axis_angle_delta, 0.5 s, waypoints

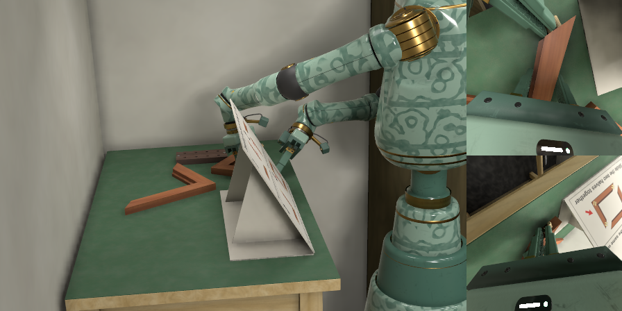R 419 77 25, 35 71 -61, -45 69 56, 6. L 504 80 20, -25 5 -97, 21 98 0, 44. Base. Camera -102 1975 765, 31 -89 -33, -95 -31 -5

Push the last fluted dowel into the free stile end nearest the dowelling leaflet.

right position: 0.0 0.0 0.0; rotation: 1.00 -0.05 0.00 0.5; gripper: 2.1
left position: 0.0 0.0 0.0; rotation: -0.22 0.84 0.50 0.1; gripper: 3.4
base: 0.0 0.0 0.0
